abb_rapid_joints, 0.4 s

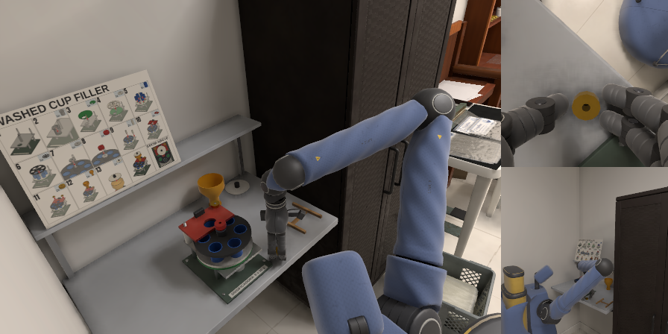R joints 154 40 -116 134 -70 46 46, 477 -174 22, 0 0 -100, -71 70 0, 33, tips 0 -28 177, 15 27 178, -15 27 178. Torso joints 227. Base. Camera -143 290 838, 71 -45 -54, -58 -81 -10
MoveAbsJ [154.2,40.1,-116.4,134.3,-69.7,45.9,45.6], vmax, fine, tool0;
g_MoveTo 32.5;
Set_thumb [0.0,-28.0,176.8];
Set_index [15.2,26.9,177.7];
Set_middle [-15.2,27.1,177.8];
Set_torso [226.9];
Set_base [0.0,0.0,0.0];

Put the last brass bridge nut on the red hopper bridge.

MoveAbsJ [154.1,40.2,-116.4,134.3,-69.6,45.9,45.6], vmax, fine, tool0;
g_MoveTo 20.6;
Set_thumb [0.0,-21.1,176.2];
Set_index [15.2,20.9,177.7];
Set_middle [-15.2,20.8,177.7];
